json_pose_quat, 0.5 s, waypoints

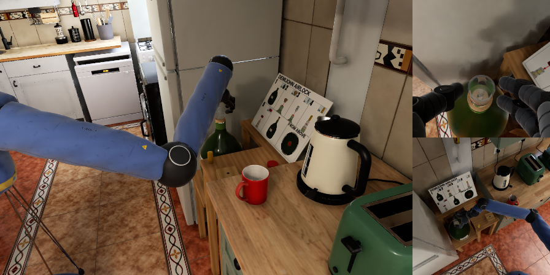R 995 -211 171, 50 41 -76, 64 -77 1, 50, tips 0 -37 177, 15 35 178, -15 35 178. Base. Camera 143 -1080 716, 57 65 -50, 73 -68 -6
{"arm": {"position": [0.995, -0.211, 0.171], "rotation": [0.114, -0.883, -0.318, -0.326], "gripper": 0.050, "thumb": [0.000, -0.037, 0.177], "index": [0.015, 0.035, 0.178], "middle": [-0.015, 0.035, 0.178]}, "base": [0.000, 0.000, 0.000]}

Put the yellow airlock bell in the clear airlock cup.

{"arm": {"position": [0.986, -0.216, 0.205], "rotation": [0.108, -0.877, -0.346, -0.314], "gripper": 0.035, "thumb": [0.000, -0.029, 0.177], "index": [0.015, 0.027, 0.178], "middle": [-0.015, 0.027, 0.178]}}
